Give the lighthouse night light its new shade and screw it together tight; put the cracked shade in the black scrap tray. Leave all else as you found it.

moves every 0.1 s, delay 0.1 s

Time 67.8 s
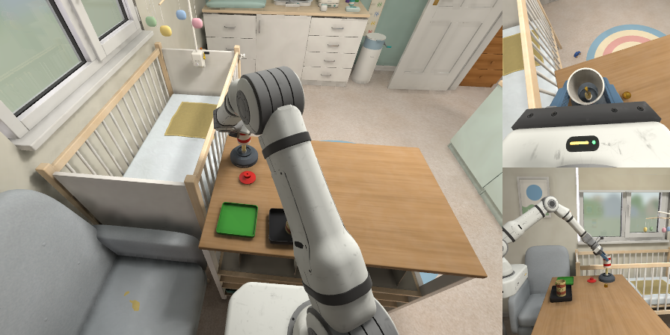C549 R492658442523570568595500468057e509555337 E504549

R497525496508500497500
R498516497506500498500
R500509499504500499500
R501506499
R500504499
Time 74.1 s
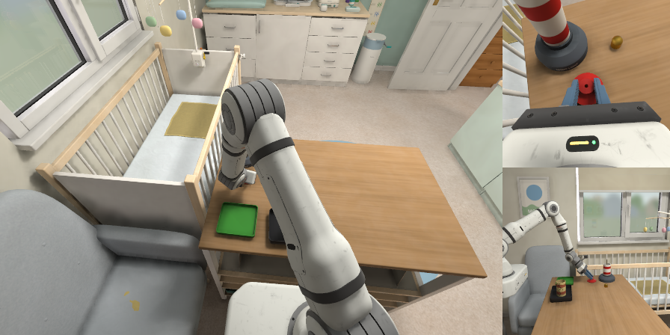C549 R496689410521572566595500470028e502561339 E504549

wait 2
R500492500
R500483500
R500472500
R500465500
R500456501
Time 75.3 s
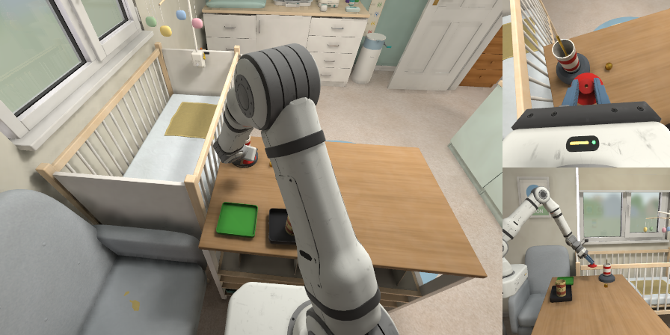C549 R495657412521572566595500469028e511540324 E504549

R496468537
R494483545
R494495548
R494502545501501500500
R496507532
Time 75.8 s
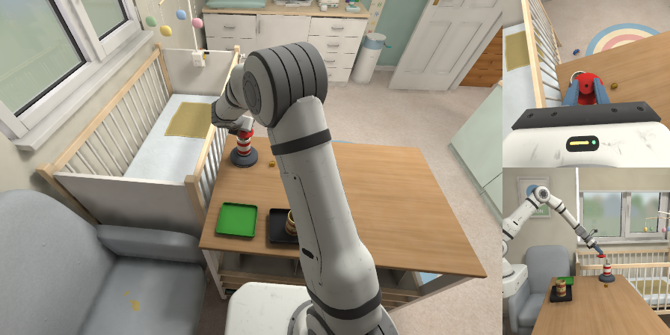C549 R492643434522572565595499468028e512545330 E504549

R498510518
R499506507
hold
R500500499
hold
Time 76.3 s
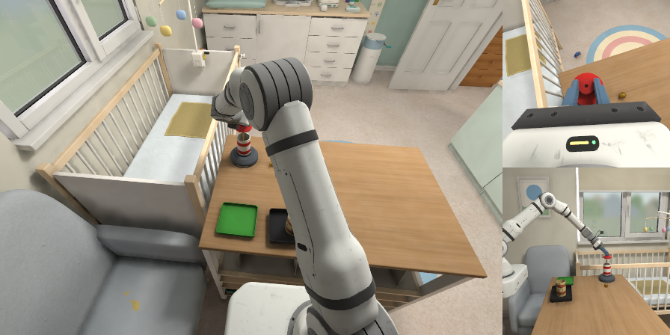C549 R491646441523572566595500468028e511550334 E504549

hold
R500500500
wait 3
R500502499
R500503500
R500505500
R500505500
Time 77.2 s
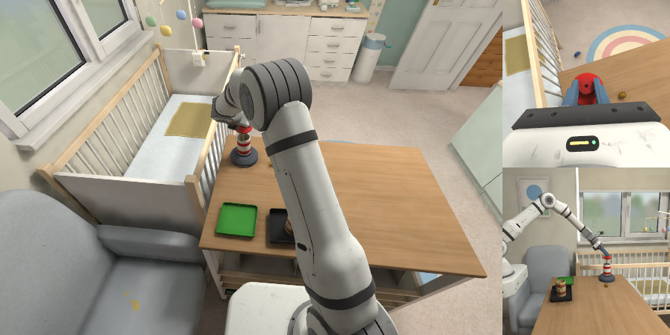C549 R491647441523572566595500468028e510550334 E504549

R500505499
R500504500
R500505500
R500505500
R500505500
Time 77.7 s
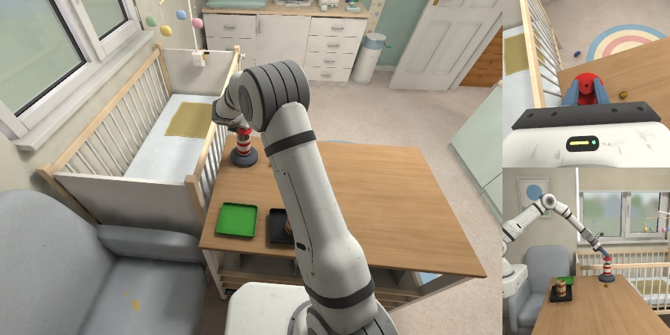C549 R491649441523572566595500468028e510551335 E504549

R500505500
R500505499
R500505499
R500505500
R500505500
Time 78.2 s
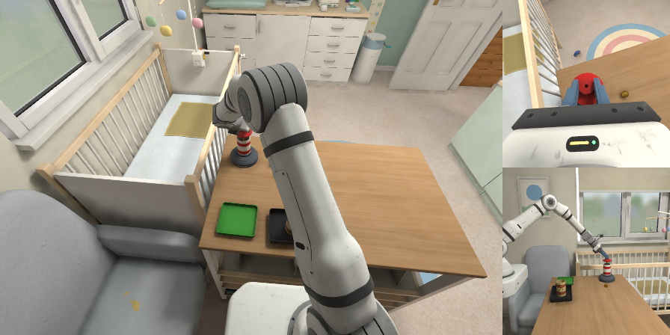C549 R491652441523572566595500468028e509553336 E504549

R500505500
R500505500
R500506500
R500508500
R500501500
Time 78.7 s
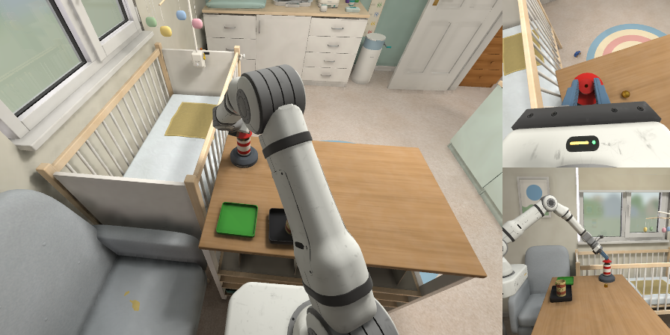C549 R491654442523571567595500467028e509554337 E504549

hold
hold
hold
hold
R500499500
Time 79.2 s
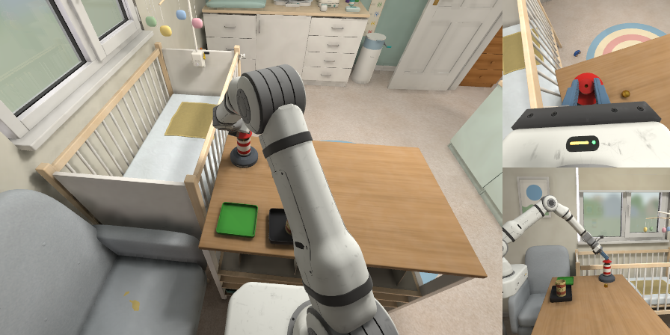C549 R491654441523572566595500468028e509554337 E504549

hold
R500500501499500500500
hold
R499501500
hold
R499500498
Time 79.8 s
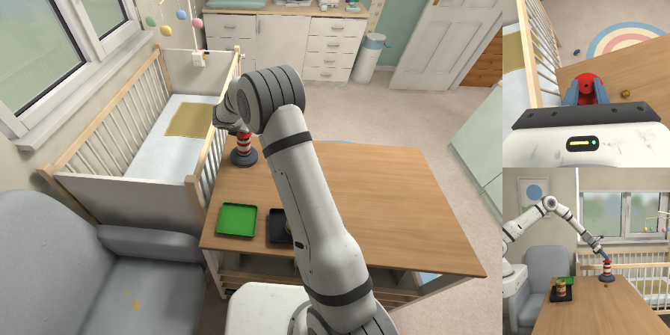C549 R491654441523572565595499468028e509554337 E504549

R500500498
R502500498500500501500
R502500499
R502500500
R502501500
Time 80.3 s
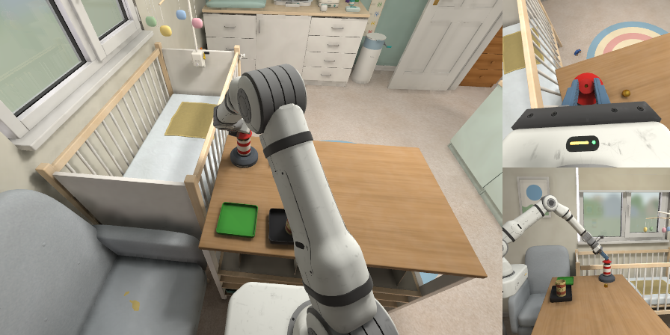C549 R491655441522572565595501468028e509554336 E504549

R501503500
R500504500
R500505500501500499500
R500505500
R500504500
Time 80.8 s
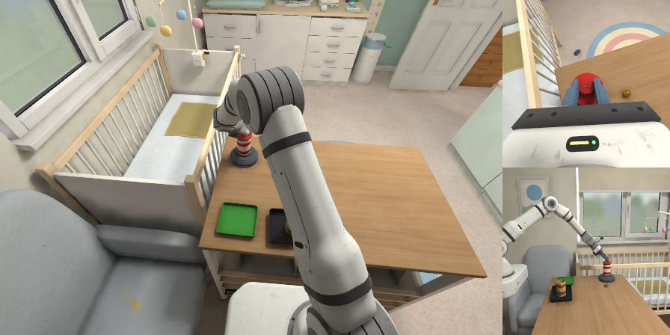C549 R491657441522572566595500468028e509555337 E504549

R500503500501500500500
R500502500
R500502500
R500501500499500500500
R500501500
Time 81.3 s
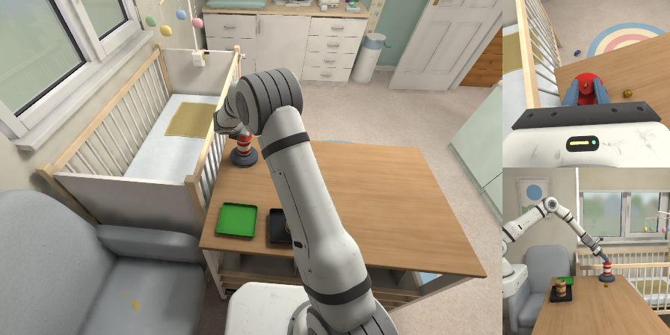C549 R491658441522571566595500468028e509556338 E504549

R500502500499500500500
hold
R500501499
hold
hold
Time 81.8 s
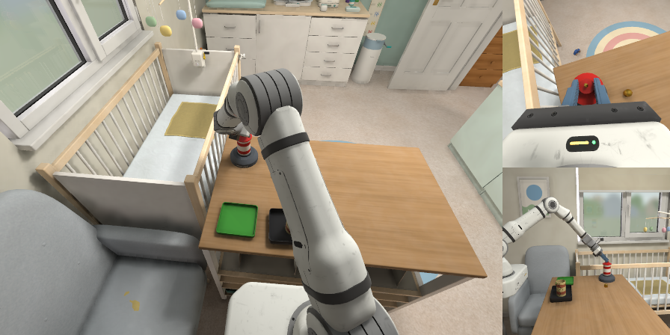C549 R491659441522572566595500468028e509556338 E504549

hold
R500500500500500500510
R500499500500500500514
hold
hold
hold
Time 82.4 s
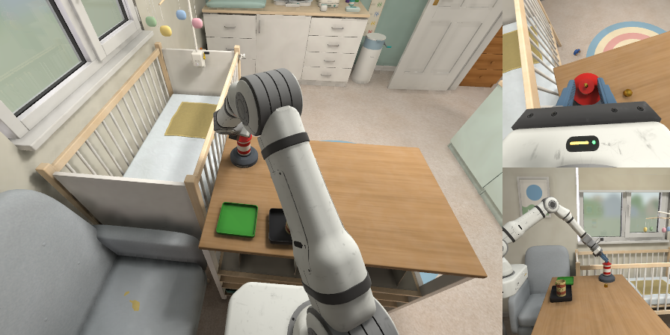C549 R491659441523572566595500468042e509556338 E504549

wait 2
R499495495500500500510
R497489490
R494481484499500501500
R494477482499500501494
R498479487498501501500
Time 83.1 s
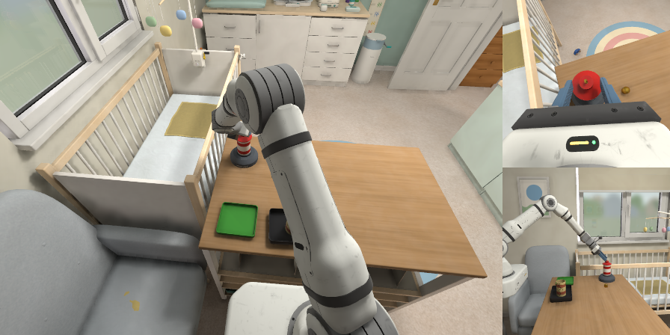C549 R490655437522573565595500468052e509552335 E504549

R505486493496501501500
R517493497493502502500
R531496497490502504500
R542499496488503505500
R548502495486503506500
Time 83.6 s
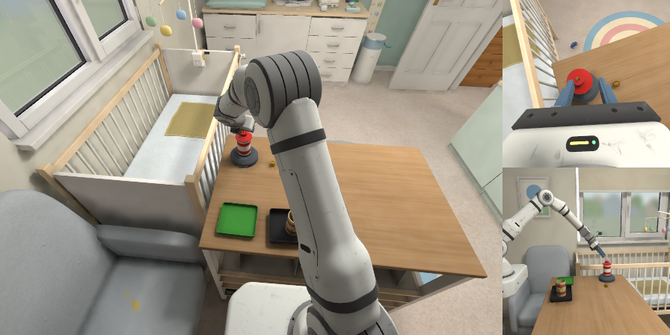C549 R496648433521579557594500465046e514545331 E504549

R545512495485503506500
R540521495484504507500
R531532494483504507500
R522539495484504507500
R514545495484504507500
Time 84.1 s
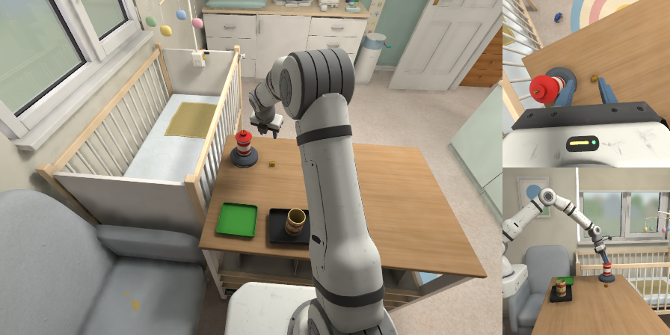C549 R518656431514594532591500459046e527548337 E504549

R509548495484504508500
R505548496486503508500
R503544496488503506500
R501532497492502504500
R499521498495501503500
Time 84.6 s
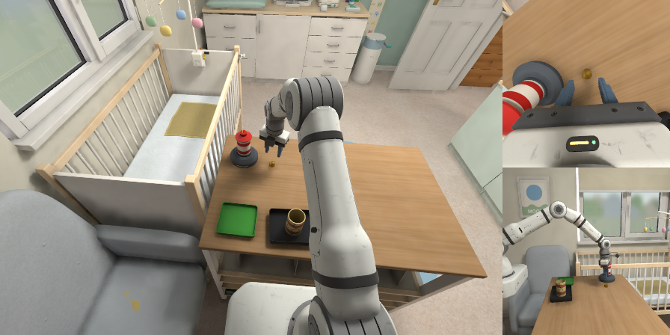C549 R523681429503600504588500453046e532567351 E504549

R499509499
R500503499
hold
hold
hold
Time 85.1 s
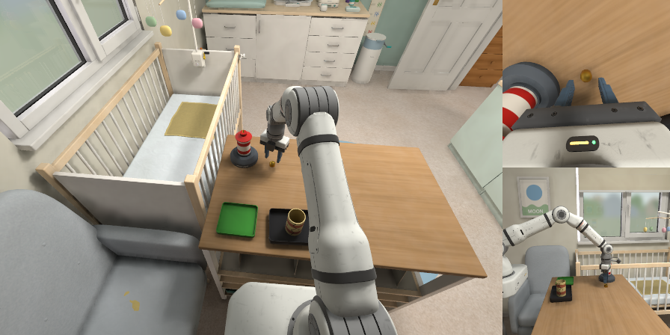C549 R523686428500600500588500453046e532572354 E504549

hold
R500504500
R500509501500500500493
R501515501
R501518500
R500516499
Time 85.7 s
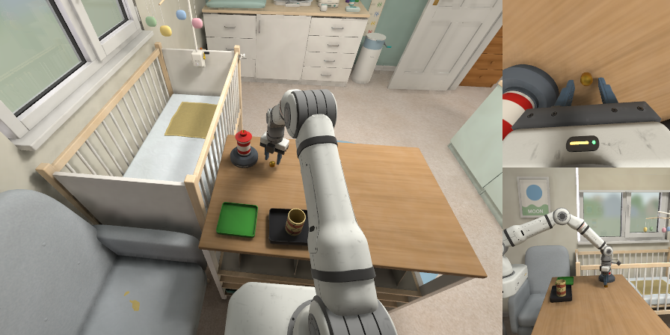C549 R523691428500600500588500453041e532574355 E504549

R500512500
R500506500
hold
hold
R500500499500500500461
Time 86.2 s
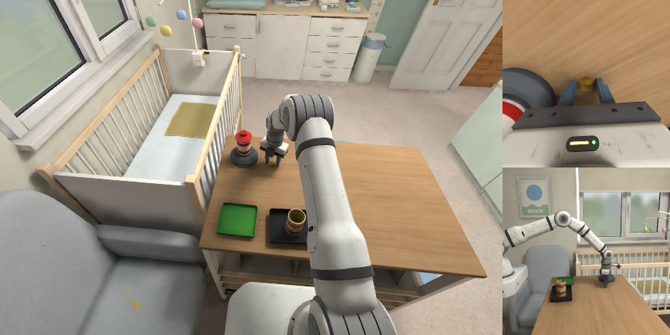C549 R523695428500600500588500453039e532578357 E504549

R500500500
hold
hold
hold
hold
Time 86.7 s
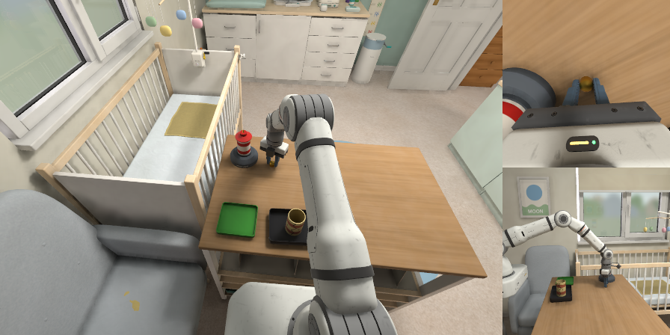C549 R523695428500600500588500453026e532578357 E504549

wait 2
R500493500
R500485500
R500475500
R500469499499498500500
R499460500499494500500
R497454501500490500500
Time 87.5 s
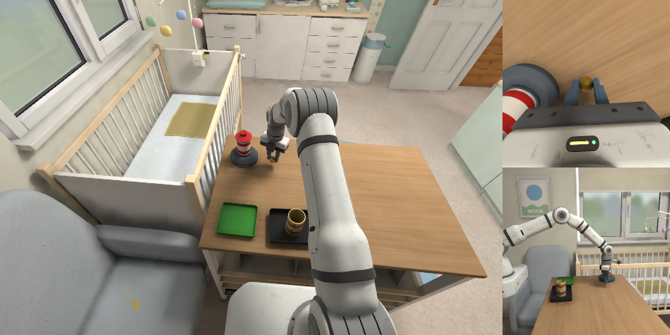C549 R523684428500600499589500454026e533569353 E504549

R491452503500488500500
R485453505500486500500
R476458509500485500500
R469463512500485501500
R462472514500485501500
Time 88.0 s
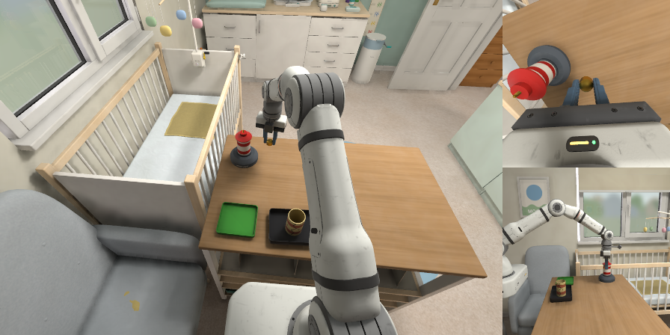C549 R517662431500600500597500475026e530562348 E504549

R459480515500486500500
R458487515500488500500
R462492514500490500500
R472496510500492500500
R481499507500495500500
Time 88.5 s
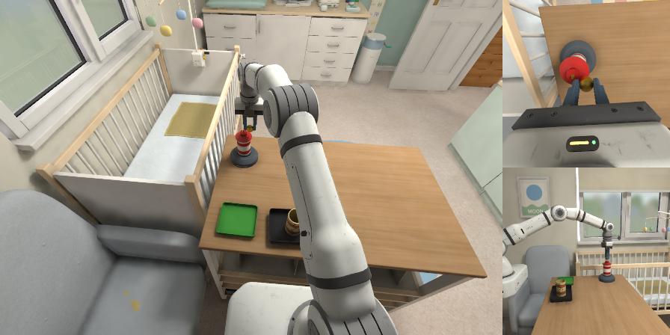C549 R494652439500600499600500500026e518573352 E504549

R491499503
hold
hold
hold
R500500500
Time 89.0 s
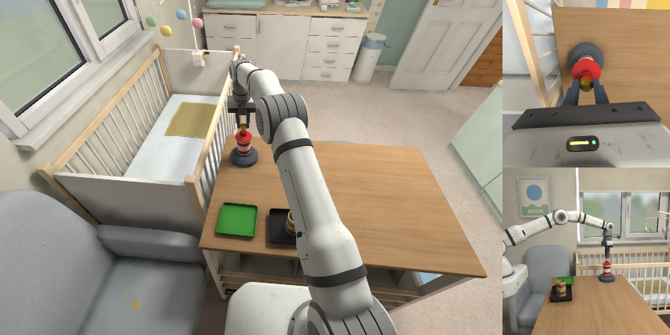C549 R491652440500600499600500503026e517575352 E504549

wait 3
R500500499
R500502499
R500503499
R500504500
R500504500
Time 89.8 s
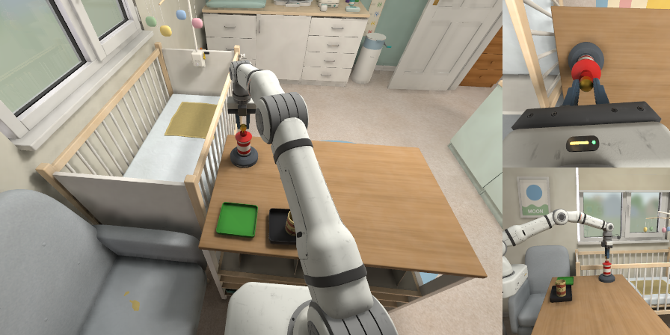C549 R491653439500600499600500503026e517575353 E504549

R500504500
R500504499
R500504500
R500504500
R500504499
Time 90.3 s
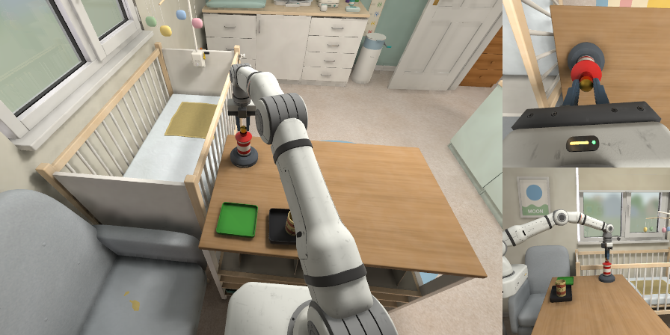C549 R491655440500600499600500503026e517576353 E504549

R500503499
hold
hold
R500501499500524500500
R500501499500549500500
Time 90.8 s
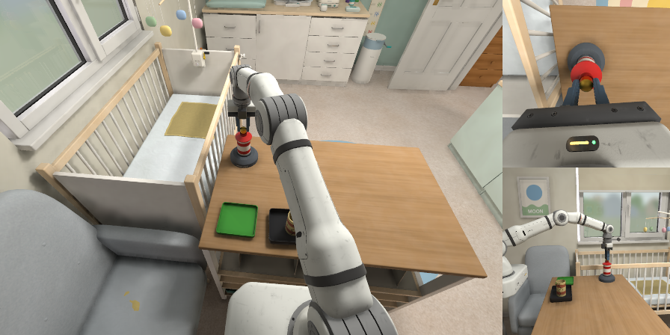C549 R491656440500600499600500499026e517576353 E504549

R500501499500560500500
R500501499500561500500
R500501499500561500500
R500501500500560500500
R500501500500560500500
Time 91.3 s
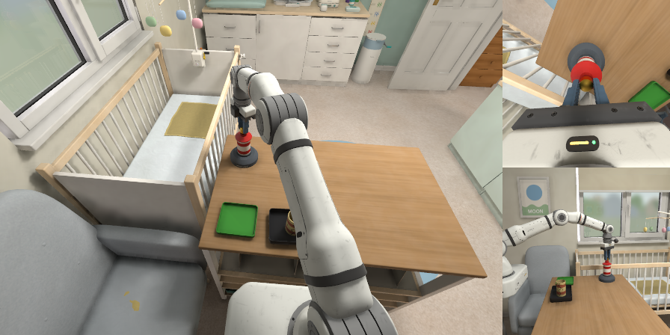C549 R491656440499600500545500411026e517576353 E504549

R500501500500561499500
R500501500499561499500
R500501500499561500500
R500501500500561500500
R500501501500560500500
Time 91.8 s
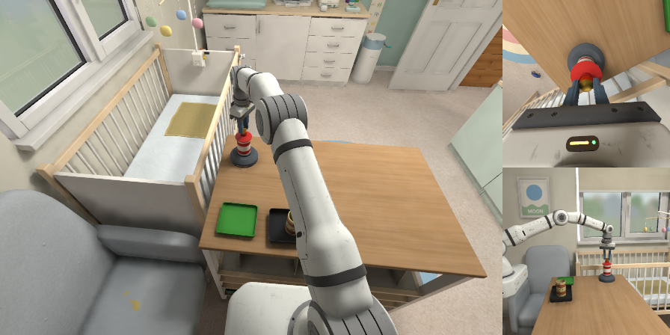C549 R491656440500600500440499420026e517576353 E504549

R500501501500560500500
R500500501500561500500
R500500501500561500500
R500500501500561500500
R500500501500561499500
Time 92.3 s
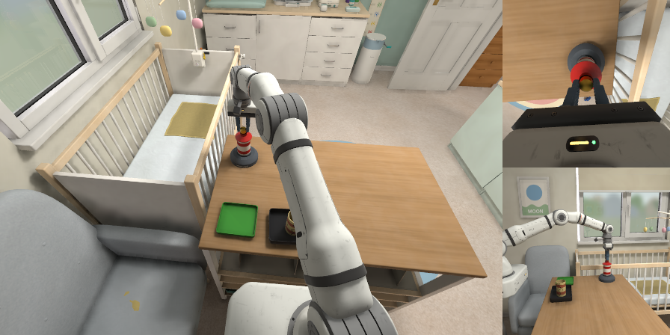C549 R491656439499600500402500518026e517575353 E504549

R501500501499560499500
R501500501500560500500
R501500501500561499500
R501500501500561499500
R501500501500561499500
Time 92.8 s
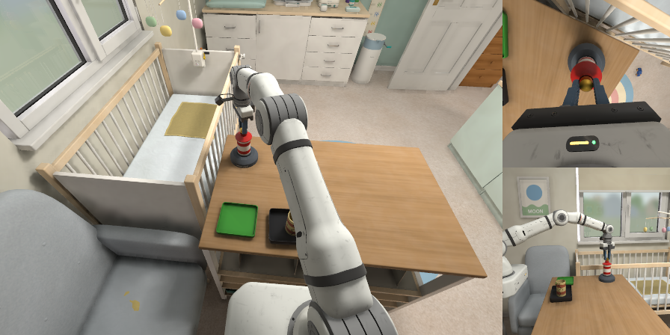C549 R491656440500600499473501596026e517576353 E504549

R501500501500561500500
R501500501500560500500
R501499501500560499500
R501499500500557499500
R501499500500536500500
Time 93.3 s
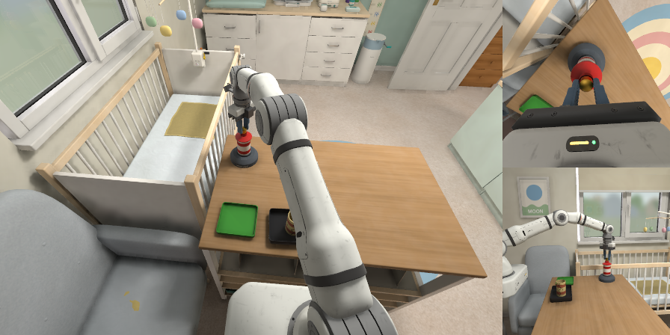C549 R491656440500600499574501567026e517576353 E504549

R501499500500514500500
hold
hold
R501499500500497500510
R501499500500491500507
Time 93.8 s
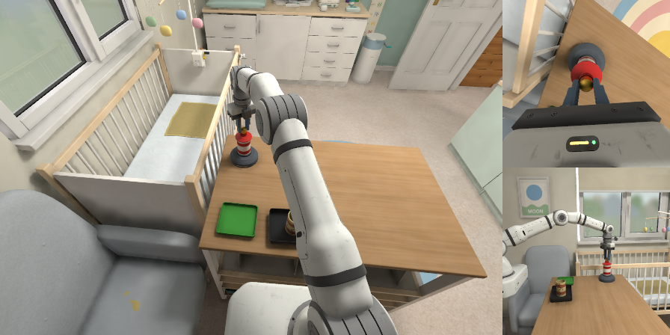C549 R491656440500600500587501550026e517576353 E504549

R501499500500472500500
R501499500500452500500
R499500500500441500500
R499500500500439500500
R500500499500440501500
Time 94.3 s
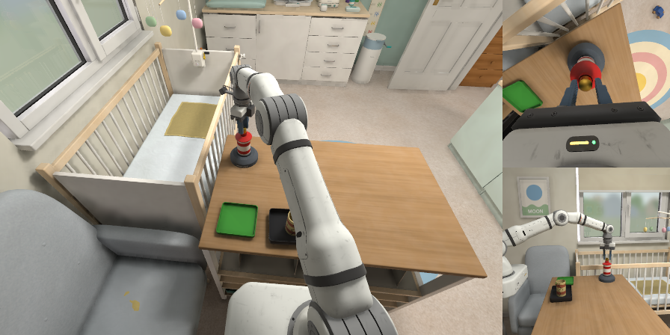C549 R491656440500600500532500595033e517576353 E504549

R500500499500440501500
R500499500500440500500
R500499500500439500500
R500500500500439500500
R500500500500440501500
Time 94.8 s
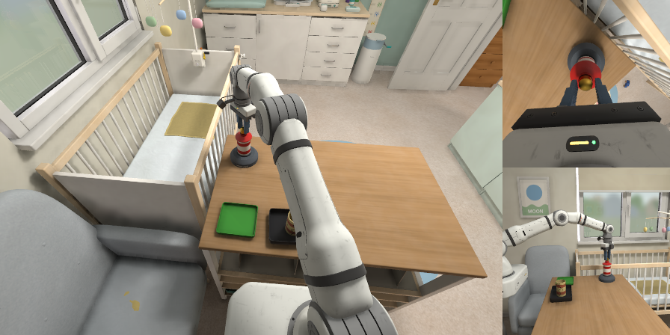C549 R491656440500600499429500571033e517576353 E504549

R500500499500440501500
R500499499500440500500
R500499500500439500500
R500500500500439500500
R500500500500440500500
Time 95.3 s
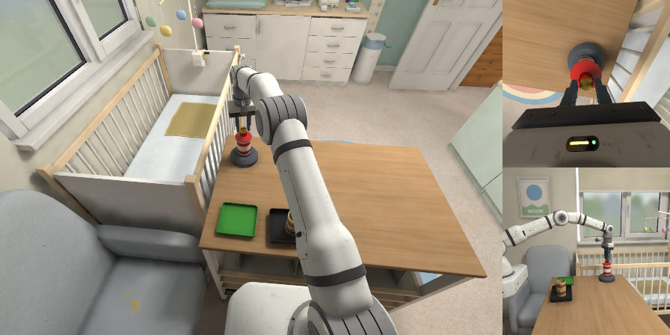C549 R491656440500600499405500468033e517576353 E504549

R500499500500440501500
R500499499500439501500
R500500500500439500500
R500499500501440500500
R500500500500440501500
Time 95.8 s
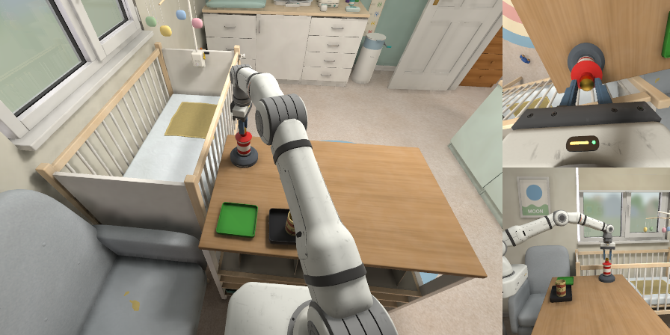C549 R491656440500600499486499401033e517576353 E504549

R500499500500440501500
R500500500500440500500
R500499500501439500500
R500499499501439501500
R500499499500440501500
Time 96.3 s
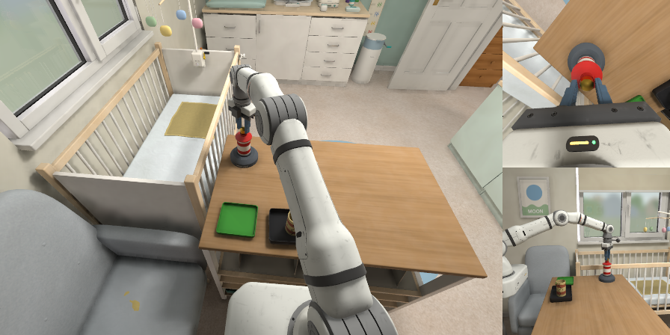C549 R491656440500600500583500444033e517576353 E504549

R500500500500444500467
R500501500500466500500
R500500500500494500500
R501499500500526500500
R500499500500549500500
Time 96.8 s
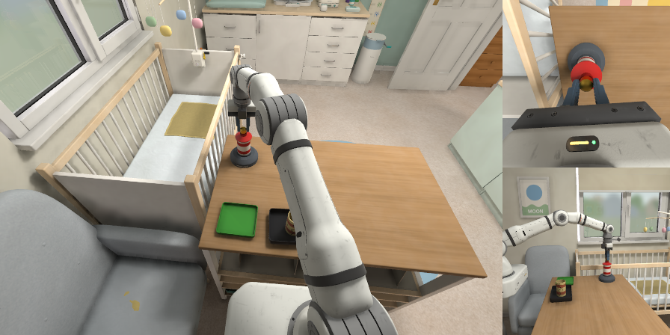C549 R491656440500600499600500496025e517576353 E504549

R500499500500559500500
R500499500500560499500
R500499500500560499500
R500499500500560499500
R499499500500561500500
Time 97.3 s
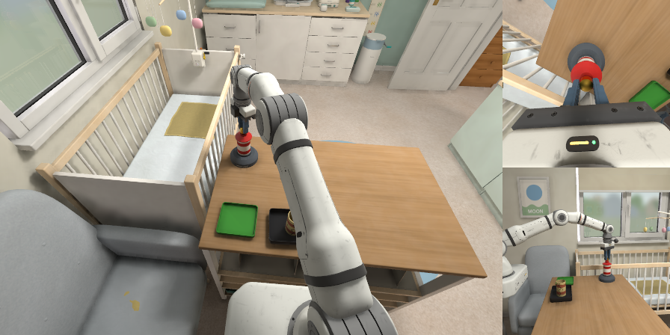C549 R491656440500600500545500411025e517576353 E504549

R499499500500561500500
R499499500499560500500
R499499501499560500500
R499500501500561500500
R500500500500561500500
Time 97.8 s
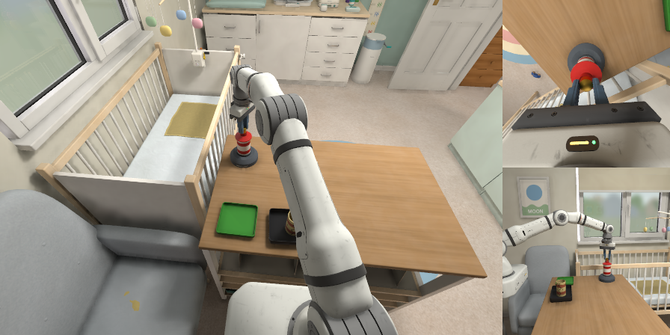C549 R491656440500600499431499428025e517576353 E504549

R500500501500560500500
R500500501500560500500
R500500501500561500500
R500500501500561499500
R501500501500560499500
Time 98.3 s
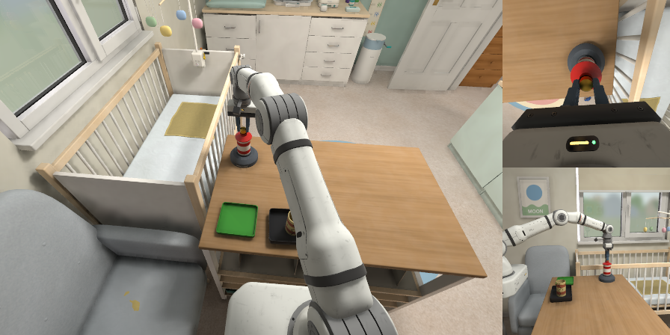C549 R490656440500600499405500530025e517576353 E504549

R501500501500560500500
R501500501500561500500
R501500501500561499500
R501500501500560499500
R502500501500560499500
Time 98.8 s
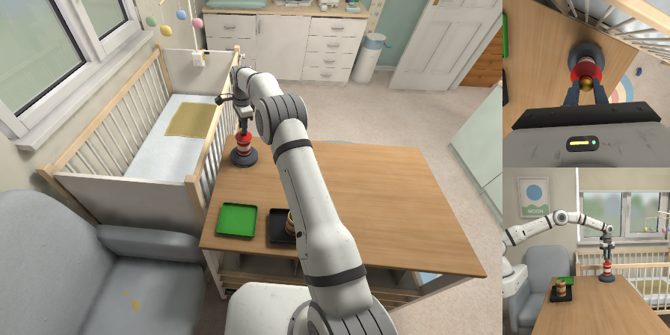C549 R490656440500600500473500596025e517576353 E504549

R502500501499561500500
R502500500499561500500
R501500500500561499500
R501500500500556499500
R501500500500536500500
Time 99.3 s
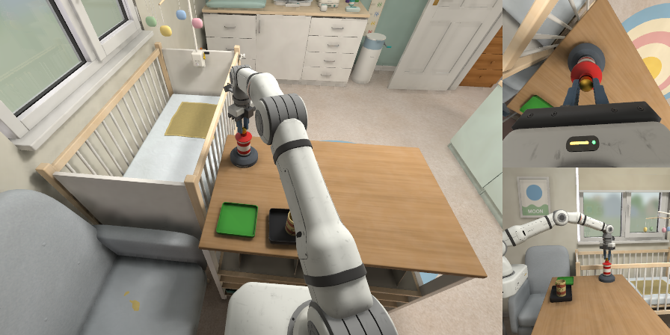C549 R491656440500600500580500560025e517576353 E504549

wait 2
R501500500500500500500
hold
R501500500500500500510
R501500500500498500508
R501500500500492500500
R501499500500472500500
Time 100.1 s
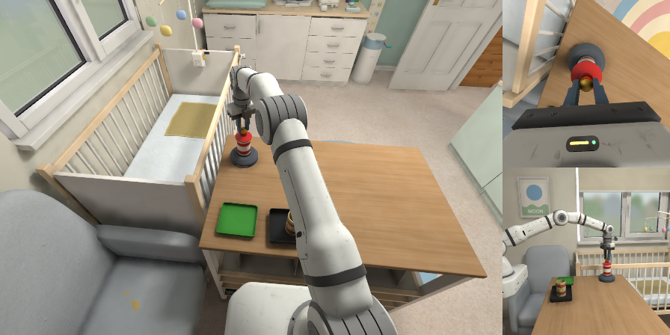C549 R491656440500600500586500550025e517576353 E504549

R500499500500452500500
R500499499500442500500
R500500499500439500500
R500500500500439501500
R499500500500440501500
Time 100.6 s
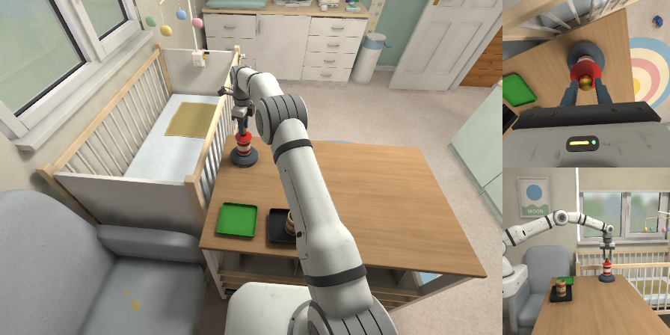C549 R491656440500600500511500599033e517576353 E504549

R500500500500440500500
R500499499500439500500
R500499499500439500500
R500499500500440500500
R500500500500440500500
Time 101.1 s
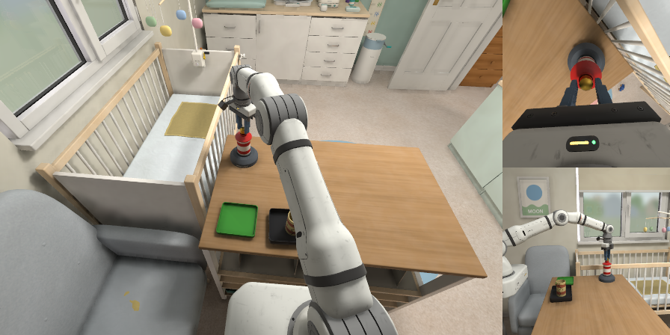C549 R491656440500600500416500554033e517576353 E504549

R500500500500440501500
R500500500500440501500
R500499500500439500500
R500499499500439500500
R500499499500440500500
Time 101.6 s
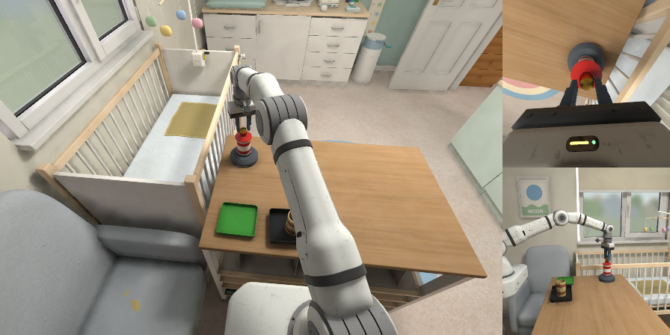C549 R491656440500600499409499458033e517576353 E504549

R501500500500440500500
R500500500500440501500
R500500500500440501500
R500499500501439500500
R500499500501439500500
